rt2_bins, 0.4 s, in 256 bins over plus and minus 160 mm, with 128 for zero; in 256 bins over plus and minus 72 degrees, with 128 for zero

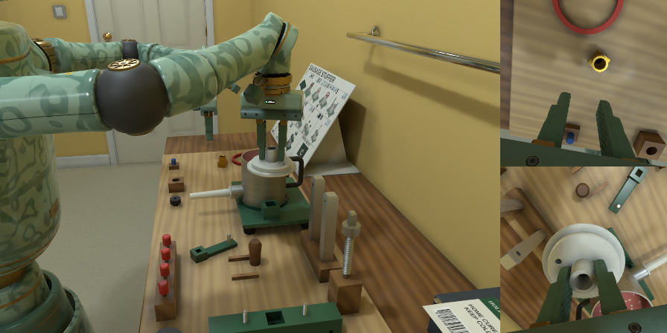R 620 -127 209, 0 -1 -100, -94 35 0, 25. L 520 300 113, -1 0 -100, -1 -100 0, 30. Base. Camera 472 -819 485, 14 91 -39, 99 -15 -1

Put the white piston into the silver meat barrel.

0 133 201 131 128 128 78 255 128 128 128 128 128 128 185 128 128 128
